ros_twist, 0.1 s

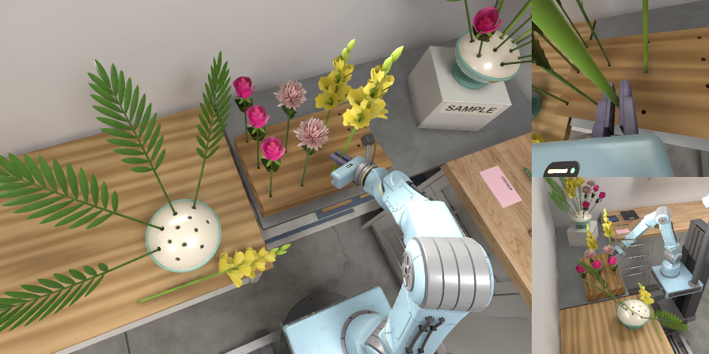R 549 -70 1013, 86 23 -46, 23 -97 -7, 7. Base. Camera 269 315 1793, 34 -20 -92, -36 -93 7

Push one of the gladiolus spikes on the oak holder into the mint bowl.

twist: {linear: {x: -0.116, y: 0.194, z: 0.073}, angular: {x: 0.28, y: -0.19, z: 0.37}}
gripper: {position: 0.007}
cmd_vel: {linear: {x: 0.000, y: 0.000}, angular: {z: 0.00}}
